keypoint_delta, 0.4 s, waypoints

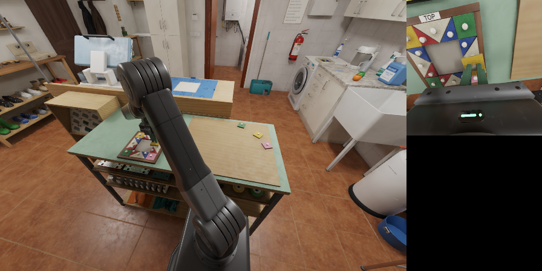R -284 584 607, 1 100 0, 96 -1 -27, 12. Base. Head 11 42. Camera 666, 0 67 74, 100 0 0

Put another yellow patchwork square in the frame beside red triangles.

R404508505511499499487499503 B500500500
